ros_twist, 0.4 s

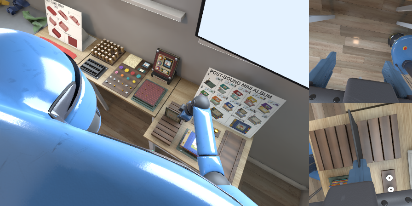R 453 91 142, 0 28 -96, 100 1 0, 2. L 258 698 200, 0 0 -100, 0 -100 0, 94. Base. Camera 85 35 938, 40 25 -88, 54 -84 0

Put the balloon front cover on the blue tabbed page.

right_twist: {linear: {x: 0.002, y: -0.012, z: 0.104}, angular: {x: 0.00, y: 0.00, z: 0.00}}
right_gripper: {position: 0.000}
left_twist: {linear: {x: 0.000, y: 0.000, z: 0.000}, angular: {x: 0.00, y: 0.00, z: 0.00}}
left_gripper: {position: 0.094}
cmd_vel: {linear: {x: 0.000, y: 0.000}, angular: {z: 0.000}}
